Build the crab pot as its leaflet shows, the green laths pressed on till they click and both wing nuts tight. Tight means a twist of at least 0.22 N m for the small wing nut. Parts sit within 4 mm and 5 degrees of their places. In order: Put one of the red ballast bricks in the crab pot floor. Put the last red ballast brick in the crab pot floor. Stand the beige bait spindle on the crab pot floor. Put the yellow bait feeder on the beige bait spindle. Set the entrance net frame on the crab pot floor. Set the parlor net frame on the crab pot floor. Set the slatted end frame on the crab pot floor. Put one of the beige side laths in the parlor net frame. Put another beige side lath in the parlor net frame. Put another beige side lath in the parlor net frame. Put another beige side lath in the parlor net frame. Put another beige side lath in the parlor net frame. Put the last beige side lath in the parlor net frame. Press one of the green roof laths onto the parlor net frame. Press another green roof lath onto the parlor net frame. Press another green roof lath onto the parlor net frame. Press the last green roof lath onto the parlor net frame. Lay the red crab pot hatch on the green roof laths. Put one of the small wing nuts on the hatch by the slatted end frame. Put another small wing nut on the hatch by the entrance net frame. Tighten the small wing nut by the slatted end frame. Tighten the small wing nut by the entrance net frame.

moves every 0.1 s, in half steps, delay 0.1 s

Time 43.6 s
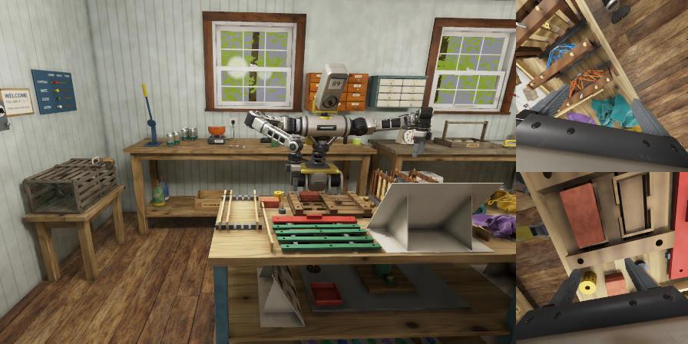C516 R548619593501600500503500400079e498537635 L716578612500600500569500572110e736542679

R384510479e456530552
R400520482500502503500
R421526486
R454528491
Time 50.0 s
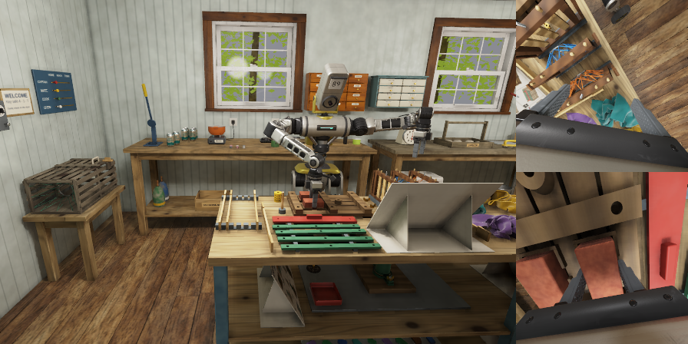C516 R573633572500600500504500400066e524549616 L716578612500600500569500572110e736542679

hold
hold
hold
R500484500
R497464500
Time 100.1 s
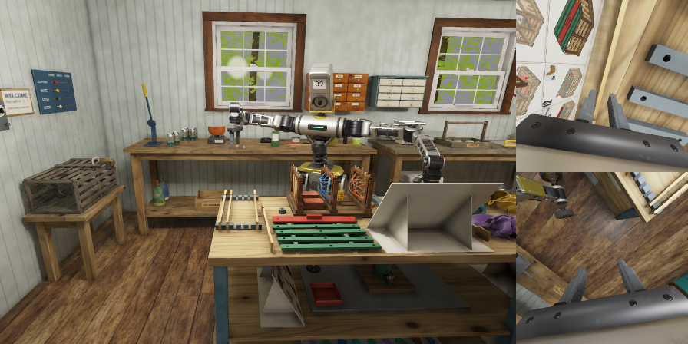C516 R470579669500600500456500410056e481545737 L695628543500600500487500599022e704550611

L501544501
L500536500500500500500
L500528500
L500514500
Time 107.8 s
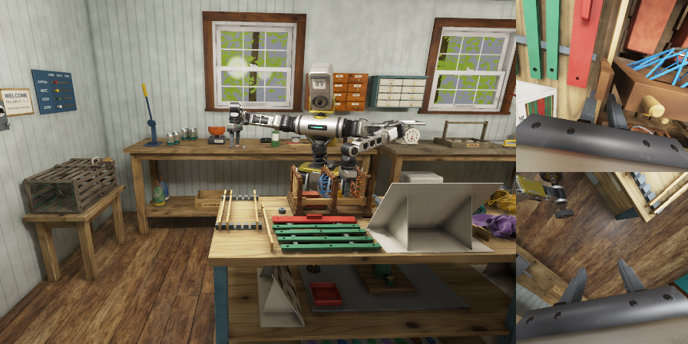C516 R470579669500600500456500410056e481545737 L609614560500600500496500600019e671542592

L582398517
L599406519
L607416522
L614428523
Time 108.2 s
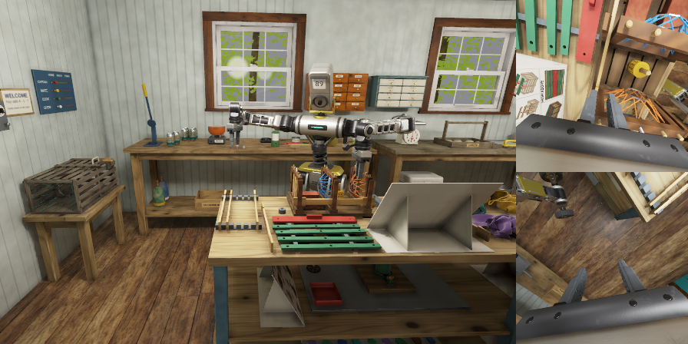C516 R470579669500600500456500410056e481545737 L625592563500600499496501600019e688537600

L619438524
L614454523
L600474520
L570496515
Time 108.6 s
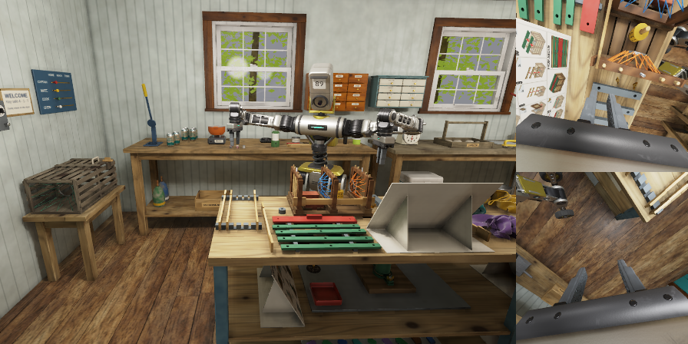C516 R470579669500600500456500410056e481545737 L650578568499600499496501600019e704541613

L541512508
L519512503
hold
hold
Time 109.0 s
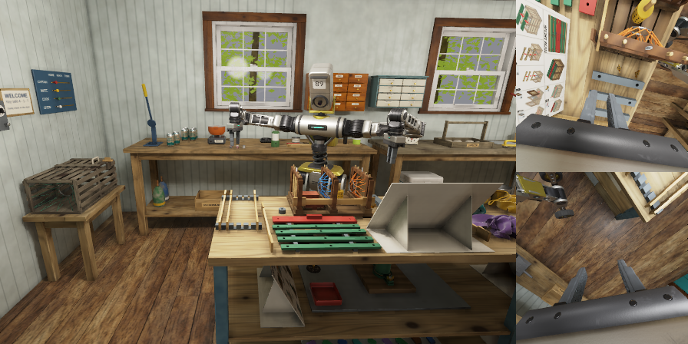C516 R470579669500600500456500410056e481545737 L661578570500600500496500600019e710545618

hold
B500500503
B500500511
B500500523
R501500499 L501500499 B500500535
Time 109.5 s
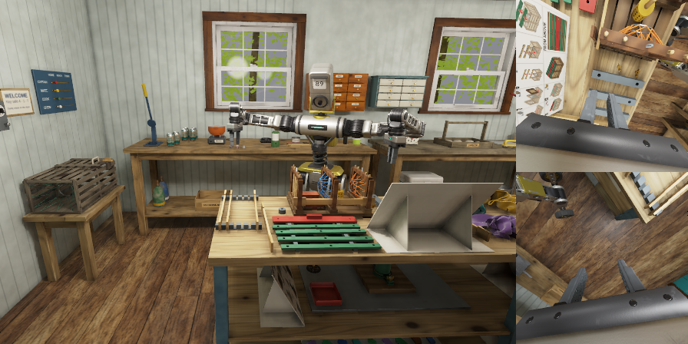C516 R470579667500600500457500410056e480545735 L663578571500600500494500600019e711545620

L503500500 B500500546
R501500499 B500500555
R501500499 B500500563
B500500569
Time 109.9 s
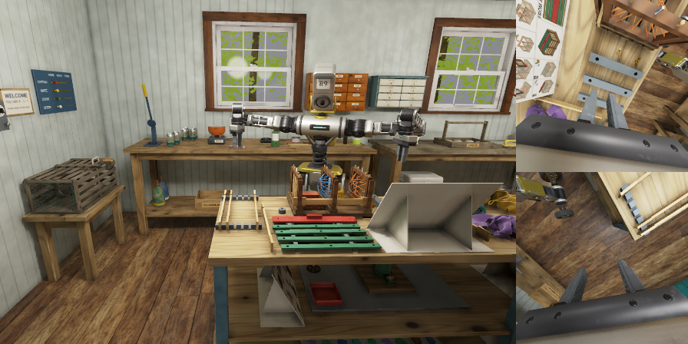C516 R476579649500600500470500405056e476545718 L680578580500600500481500598019e721545635

L501500501500498500500 B500500573
B500500575
B500500575
B500500574
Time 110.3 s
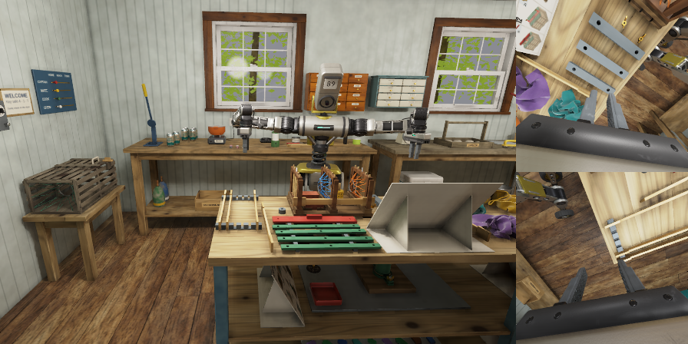C516 R490579621500600500491500400056e476545688 L704578599500600500459500591019e732545662

B500500570
B500500564
B500500557
B500500548
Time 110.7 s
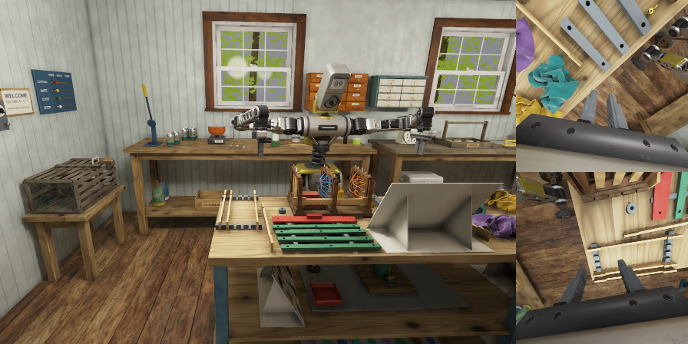C516 R512579596500600500515500401056e483545655 L725578625500600500439500579019e738545695

L500500497 B500500538
B500500527
R497500500 L499500499 B500500515
L499500499500502500500
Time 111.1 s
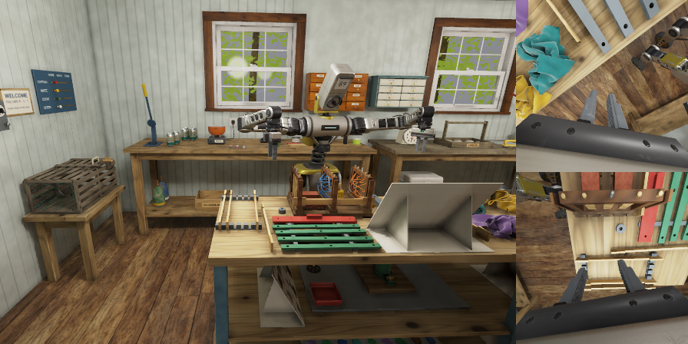C516 R523579587500600500525500403056e487545645 L732578637500600500431500572019e737545705

hold
hold
hold
hold
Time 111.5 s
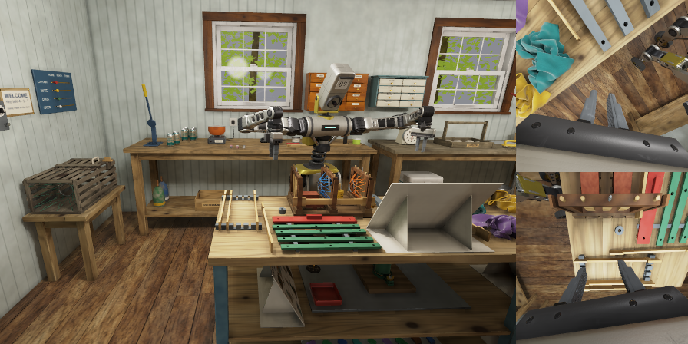C516 R524579586500600500526500403056e487545645 L732578638500600500431500572019e737545706

R498498493500508500500
R496498483500518500500
R494506471500532500500
R492516461500542500490
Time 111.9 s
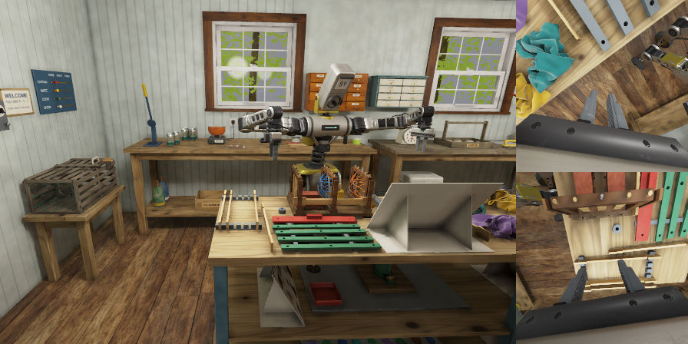C516 R523578584500600500516500401056e487545644 L733578638500600500431500572019e737545706

R489526452500552500500
R489530447500558500500
R489534447500558500500
R489538447499558501500
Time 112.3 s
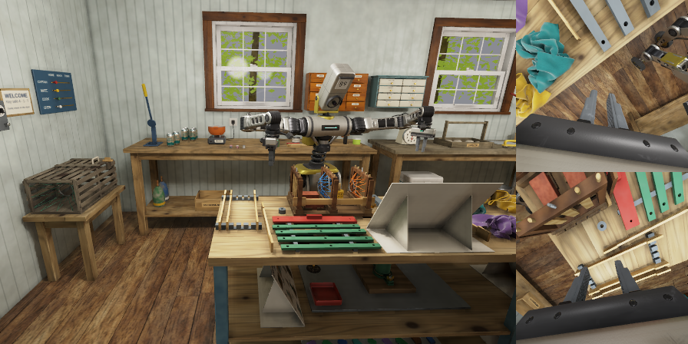C516 R521584573500600501476500403046e490543638 L733578638500600500431500572019e737545706

R489540447499558501500
R490540448499558499500
R490542448499558499500e525494466
R489542447500556500500
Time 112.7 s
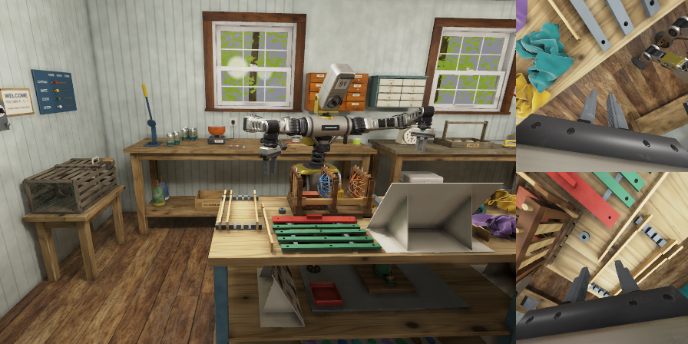C516 R518593561500600501436501423046e495543631 L733578638500600500431500572019e737545706

R489542447499556501500
R490548448499558501500
R490550448497556500500
R490552451497554500500
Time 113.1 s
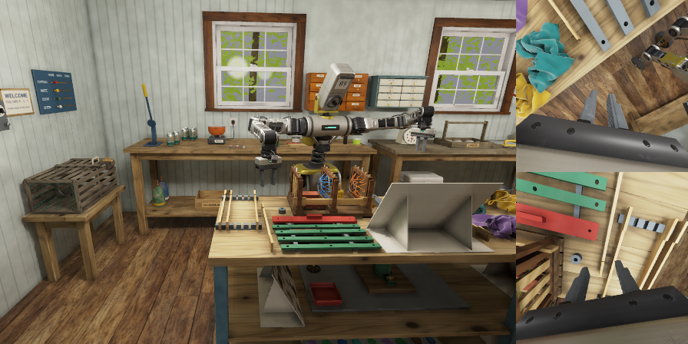C516 R516603550500600501409500458046e503543622 L733578638500600500431500572019e737545706

R491554457500548500500
R493554464500538500500
R496546478499522501500
R500536492497508500500
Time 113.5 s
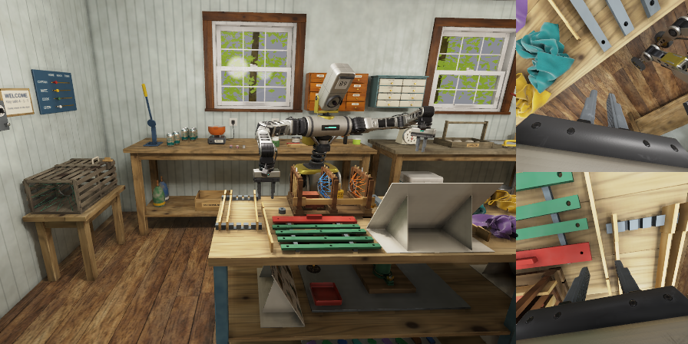C516 R514615541500600501401500490046e513549613 L733578638500600500431500572019e737545706

R499520499
R499506499500500500500
R500500500
hold
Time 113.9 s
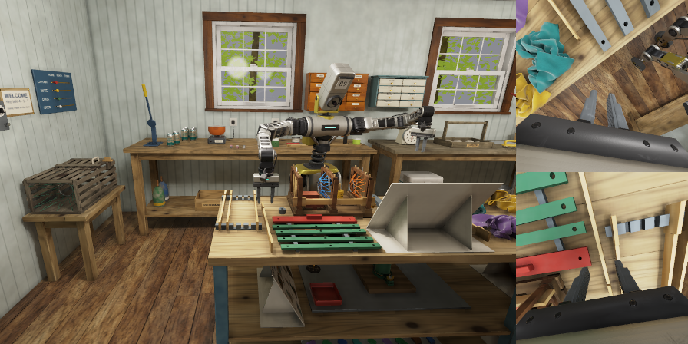C516 R514619540500600500400500492046e514551611 L733578638500600500431500572019e737545706

R500502500500500500476
R500514500
R501532501
R501548501
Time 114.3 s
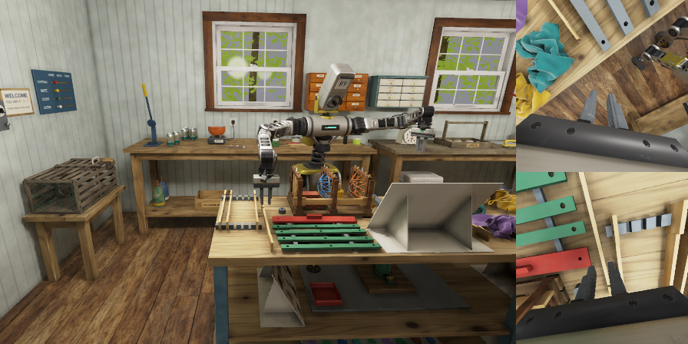C516 R514622541500600500400500492022e515553611 L733578638500600500431500572019e737545706

R500558500
R500554500
R500544500
R501534499
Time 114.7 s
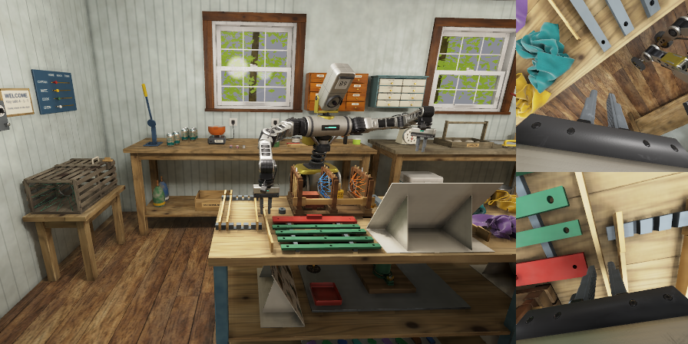C516 R514634541500600500400500492022e518559610 L733578638500600500431500572019e737545706

R500528500
R500516500
hold
hold
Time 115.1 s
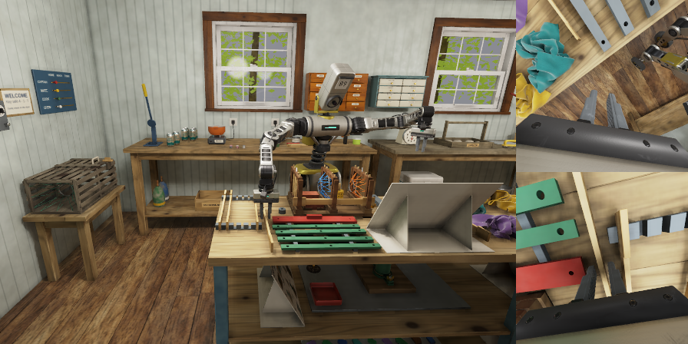C516 R514638541500600500400500492022e519561609 L733578638500600500431500572019e737545706

R500500500500500500478
hold
R500500500
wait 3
R500484500
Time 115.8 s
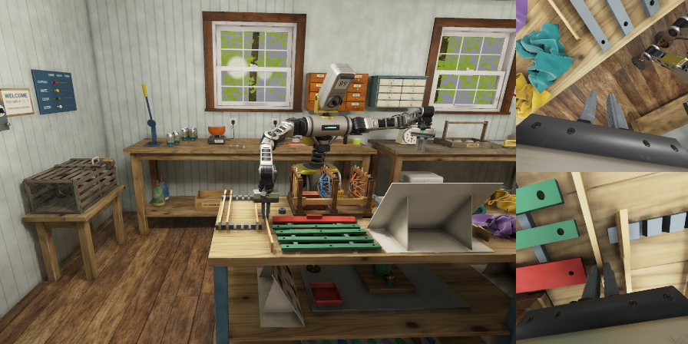C516 R514638541500600500400500492008e519561609 L733578638500600500431500572019e737545706

R500466500
R503450500
R507440501500496500500
R520426505500486500500
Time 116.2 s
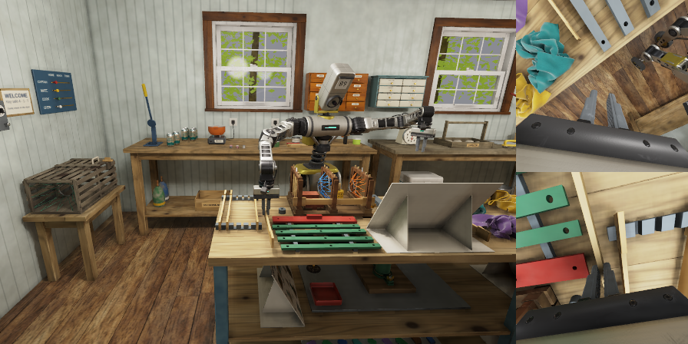C516 R514631541500600500400500492008e517557610 L733578638500600500431500572019e737545706

R534416510500478500500e475448515 Le499500501
R549416515500470500500
R557422517500464500500
R563428517500460500500
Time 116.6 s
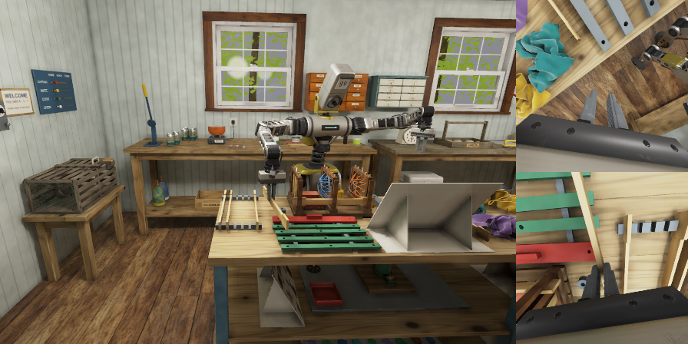C516 R521614543500600500403500476008e512547613 L733578638500600500431500572019e737545706

R566434517501458499500
R569440519501456499500
R572442519500456500500
R570446518500456500500
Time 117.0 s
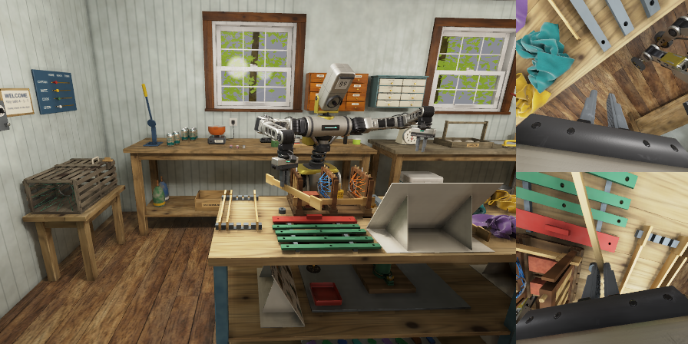C516 R536599546500600500416500446008e511541614 L733578638500600500431500572019e737545706

R569452519500454500500
R572454519501454499500
R573458520501454499500
R576462520500454500500e529474489
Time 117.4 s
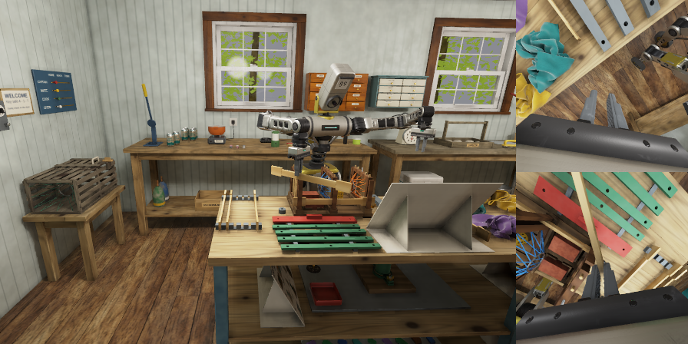C516 R551588550500600500439500420008e515536613 L733578638500600500431500572019e737545706

R573466520500452500500
R573470520500452500500
R575478519500452500500
R572492519500456500500
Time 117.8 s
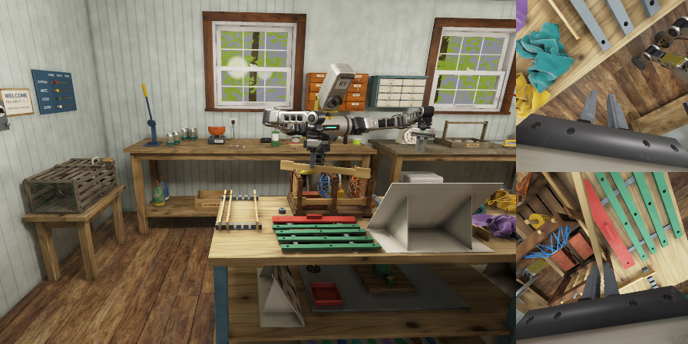C516 R568580555500600500472500404008e522532610 L733578638500600500431500572019e737545706

R565506518501460499500
R546524512501472499500
R524536506500484500500
R509534502
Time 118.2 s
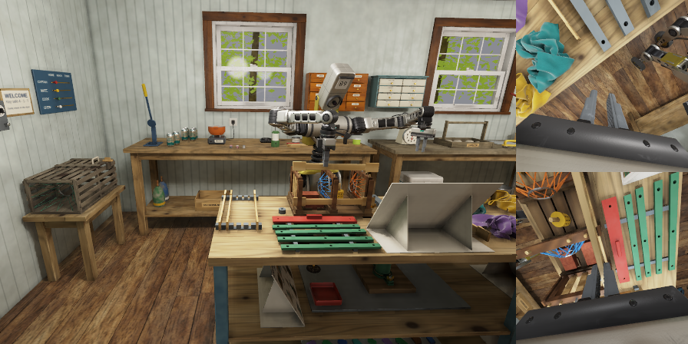C516 R582581558500600500501500400008e529532607 L733578638500600500431500572019e737545706

R501524501
R500512500500500497500
hold
R500500500500500500500
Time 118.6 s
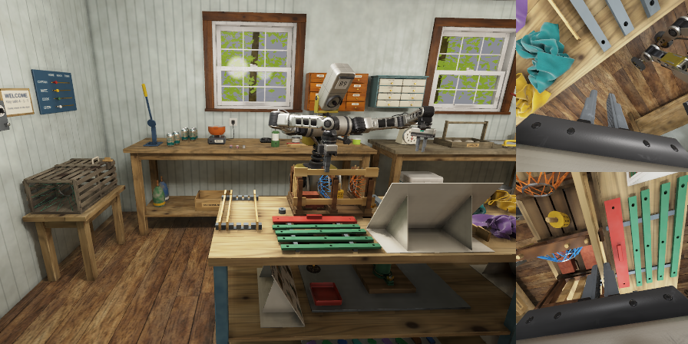C516 R583587559500600500504500400008e529534606 L733578638500600500431500572019e737545706

hold
hold
R501500499
R503502497
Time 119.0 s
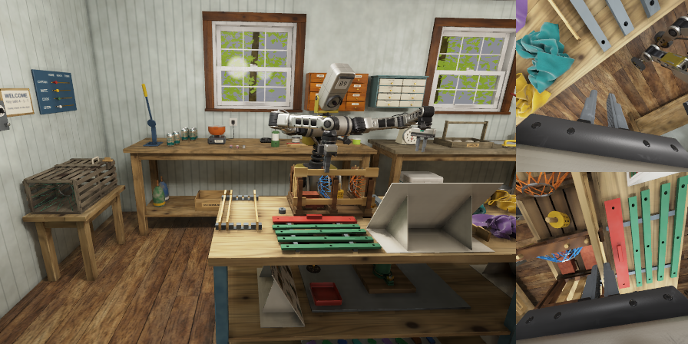C516 R583587559500600500504500400008e529534606 L733578638500600500431500572019e737545706

R501506499
R500510500
R500510500
R500510500
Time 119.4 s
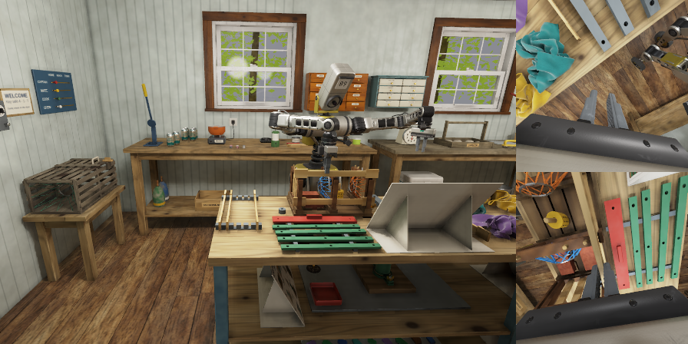C516 R583589558500600500504500400008e529535606 L733578638500600500431500572019e737545706

R500510500
R500510500
R499510501
R499510501
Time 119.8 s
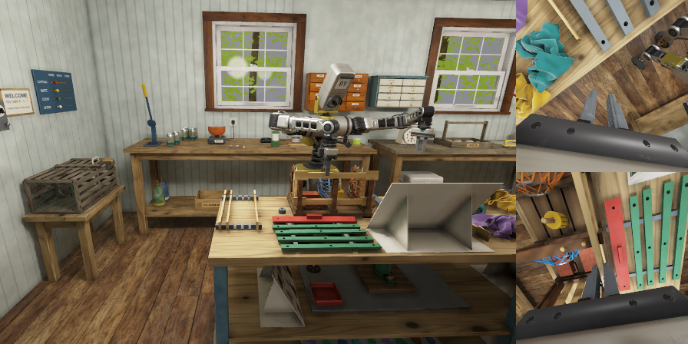C516 R583591558500600500504500400008e529536606 L733578638500600500431500572019e737545706

R499510501
R500510500
R500510500
R501508501
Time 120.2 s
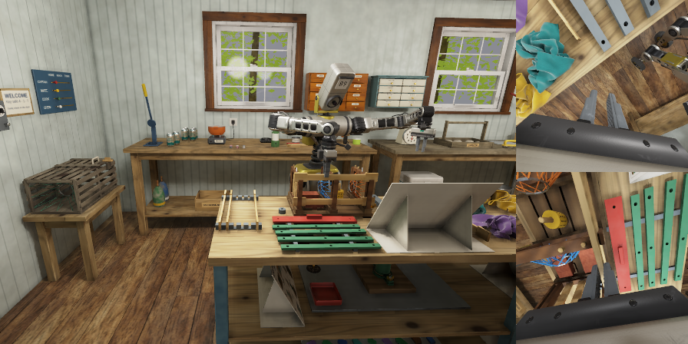C516 R583593558500600500504500400008e528537606 L733578638500600500431500572019e737545706

R500506500
R500502500
hold
hold
R500514500
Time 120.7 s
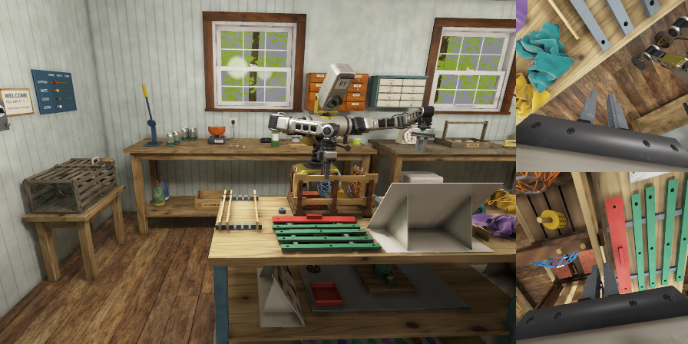C516 R583594559500600500504500400008e528537605 L733578638500600500431500572019e737545706

R500532500
R500550500e499516499
R500560500e500520497
R500558500e500524497
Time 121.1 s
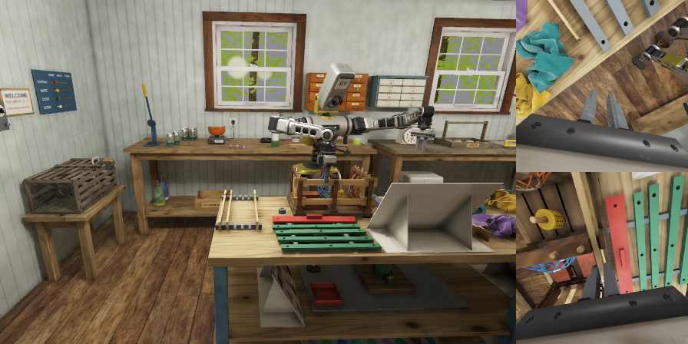C516 R583601559500600500504500400008e528540605 L733578638500600500431500572019e737545706

R500550500e503516497
R501532501e501510499
R500518500500500500511
hold
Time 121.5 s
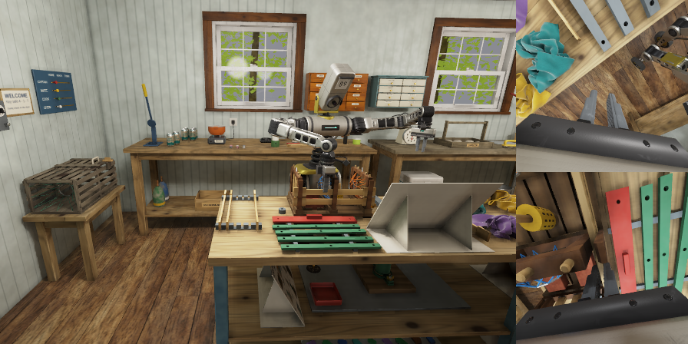C516 R583611559500600500504500400008e529544604 L733578638500600500431500572019e737545706

R500502500
hold
hold
hold
R500480500
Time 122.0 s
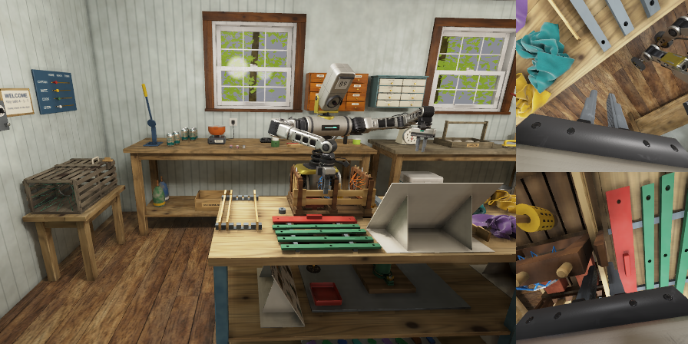C516 R583612559500600500504500400019e529544604 L733578638500600500431500572019e737545706

R500458500
R500434500500502500500
R493420502500504500500
R466422505500512500500
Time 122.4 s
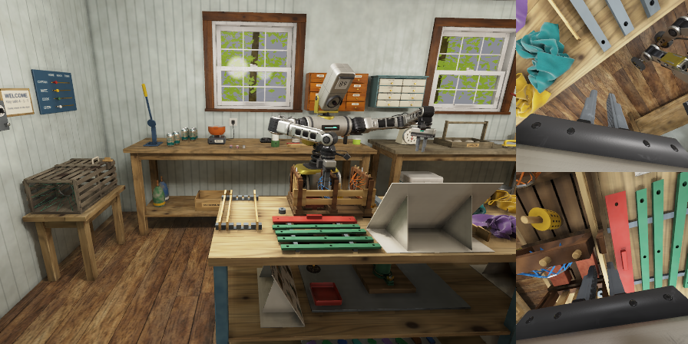C516 R583602559500600500504500400019e528541605 L733578638500600500431500572019e737545706

R438436509500522500500
R414456514500532500500
R400474515500538500527
R395488515500538500500
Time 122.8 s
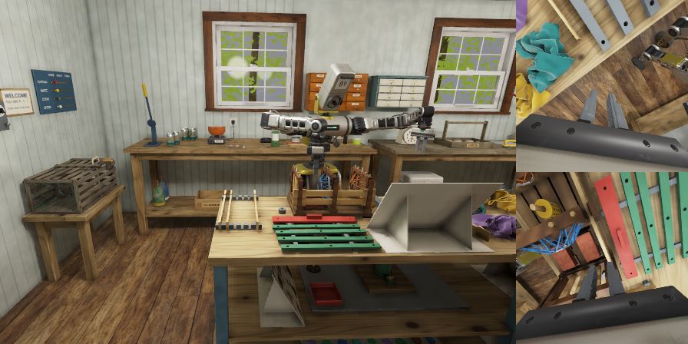C516 R568589561500600499484499401019e519536611 L733578638500600500431500572019e737545706

R393496517501538501500
R393502517501540501500e439506553
R393508517500540500500
R393510517500540500500
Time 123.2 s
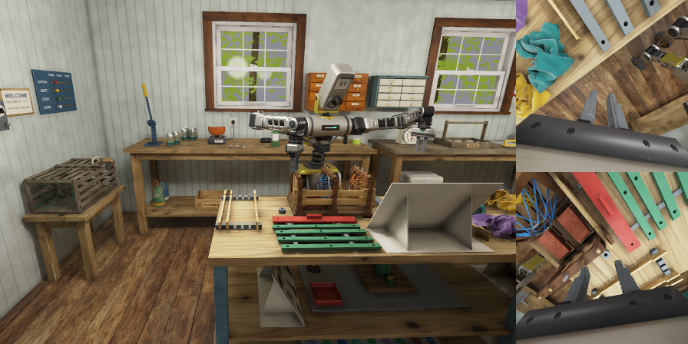C516 R544589565500600500455500410046e504537622 L733578638500600500431500572019e737545706

R393514517501540501500
R395516515501540501500
R395518515500538500500
R395520515500538500500
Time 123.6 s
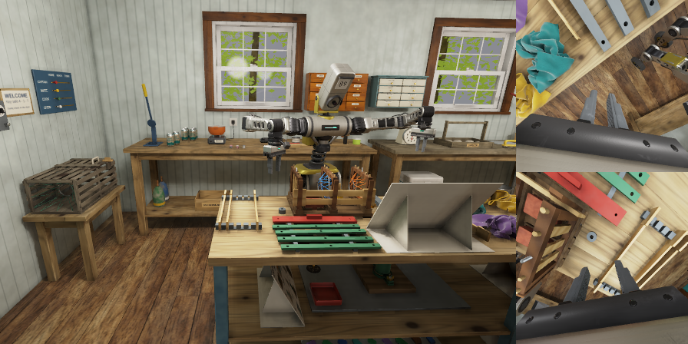C516 R521592569500600500430500428046e493542633 L733578638500600500431500572019e737545706

R396522517500540500500
R396526517500540500500
R395528515500538500500
R395530515500538503500
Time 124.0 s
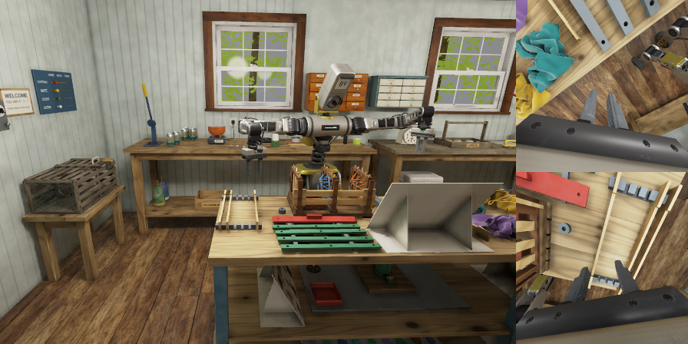C516 R498597573501600500412501452046e488547643 L733578638500600500431500572019e737545706

R397534515500538503500
R399540516500538500500
R403544515500536500500
R413548513499532501500
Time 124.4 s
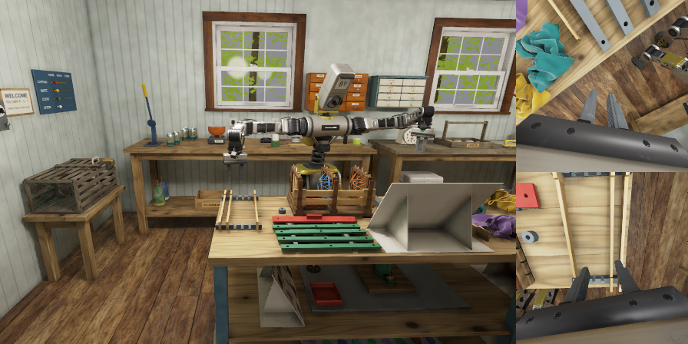C516 R472606577501600500401501483046e486550648 L733578638500600500431500572019e737545706

R432550509499524501500
R461546505499514501500
R486536501
R499520499500502500500
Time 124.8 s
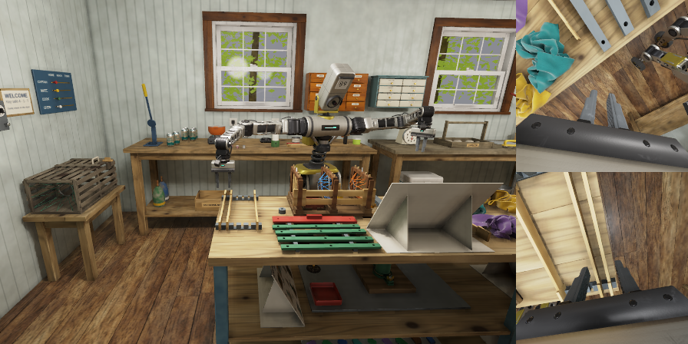C516 R462616578500600500400500495046e486551646 L733578638500600500431500572019e737545706

hold
hold
hold
R500516500500500500476
R500534500
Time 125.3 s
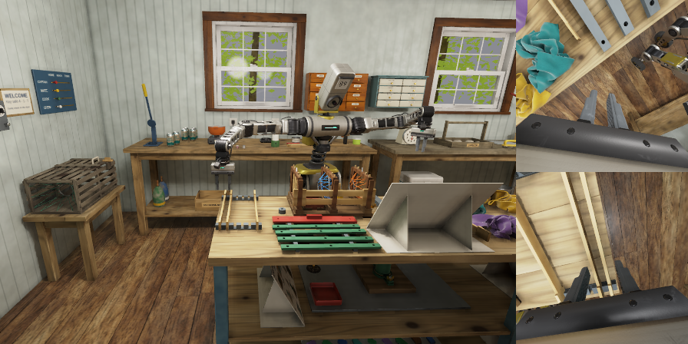C516 R462617578500600500400500496041e486551645 L733578638500600500431500572019e737545706

R500550500
R500556500
R500552500
R500544500
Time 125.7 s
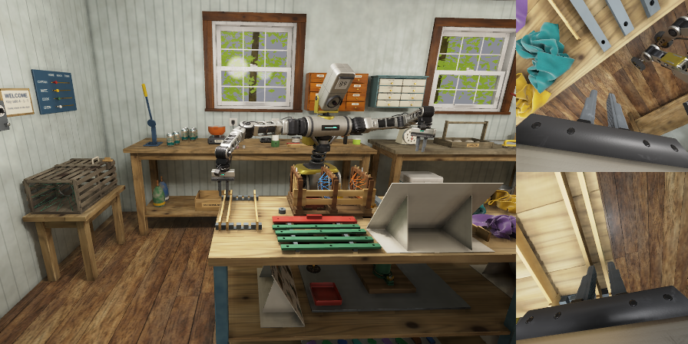C516 R462627578500600500400500496022e487552643 L733578638500600500431500572019e737545706

R500536500
R499528501
R499516501
hold
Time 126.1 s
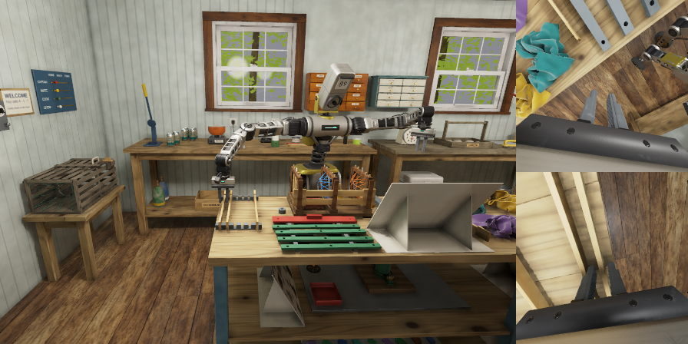C516 R462635578500600500400500496022e489554640 L733578638500600500431500572019e737545706

hold
R500498500501500501478
hold
hold
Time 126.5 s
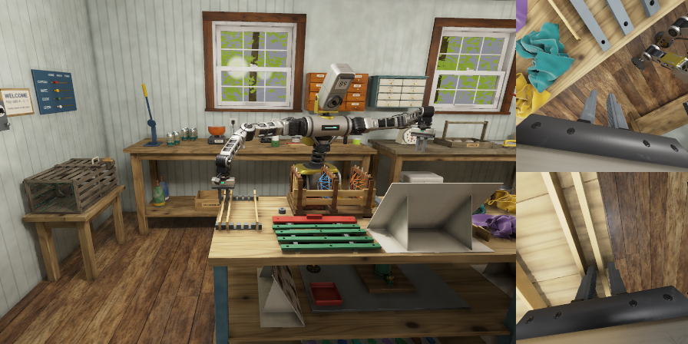C516 R462636579500600500400500496008e489554640 L733578638500600500431500572019e737545706

hold
hold
R500500500
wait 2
R500484500
R501464499
R503446500
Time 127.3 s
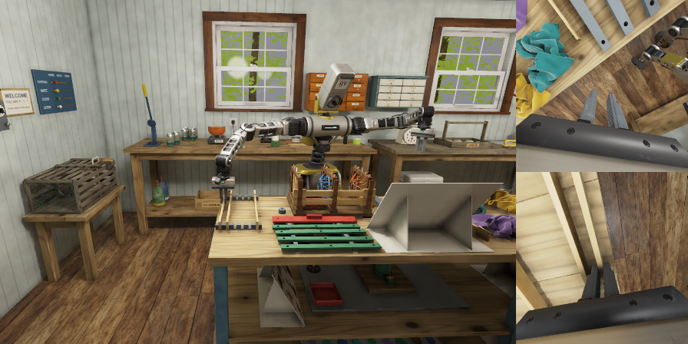C516 R462635579500600501400500496008e489554640 L733578638500600500431500572019e737545706

R506434500499498499500
R522418496499490499500
R545408492500482500500
R567410488501476501500
